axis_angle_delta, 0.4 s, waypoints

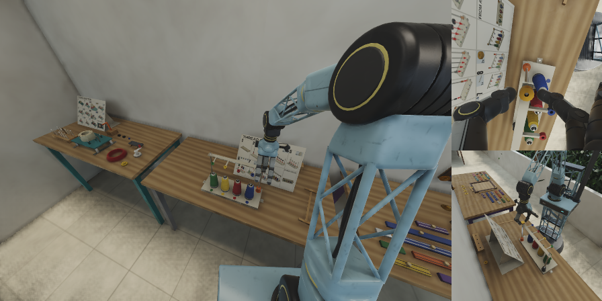R 624 15 234, 0 0 -100, -98 21 0, 36, tips 0 -30 175, 30 123 159, 0 29 178, -30 124 157. Base. Camera 25 206 827, 77 3 -64, 3 -100 0

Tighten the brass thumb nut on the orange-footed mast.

position: 0.0 0.0 0.0; rotation: 0.00 0.00 1.00 9.5; gripper: 3.6; thumb: 0.0 0.0 0.0; index: 0.0 0.3 -0.2; middle: 0.0 0.0 0.0; ring: 0.0 -0.1 0.0
base: 0.0 0.0 0.0
